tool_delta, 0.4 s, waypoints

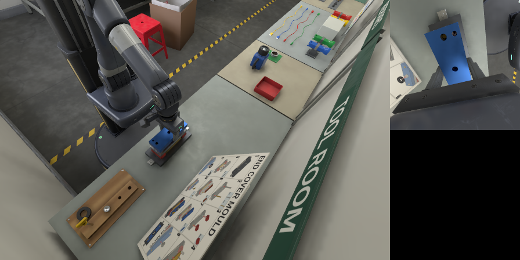R -46 622 363, 0 100 0, -78 0 63, 58. Base. Camera 721, 8 85 52, 100 -9 0

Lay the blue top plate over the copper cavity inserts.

R500500509500500498490 B500500500
